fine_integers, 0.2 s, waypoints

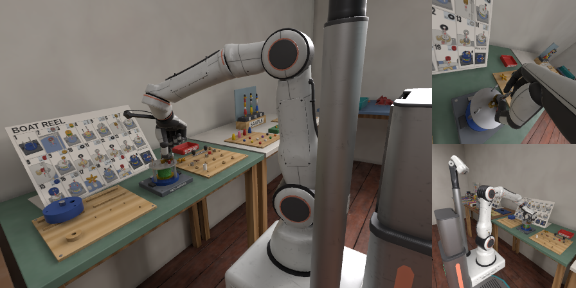R 606 11 109, 7 -2 -100, 65 -76 7, 14, tips 25 42 155, 24 91 157, 9 62 103, -14 58 91, -30 55 81. Base. Camera -160 533 426, 66 -69 -30, -74 -67 -8
60646,1137,10930,28994,10744,959,1354,2455,4169,15474,2439,9135,15671,905,6171,10347,-1447,5835,9053,-3035,5540,8087,0,0,0

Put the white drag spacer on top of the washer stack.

60506,874,15858,29072,10779,825,1366,2370,4149,15475,2418,9103,15652,903,6154,10468,-1447,5829,9286,-3035,5540,8387,21,-42,2
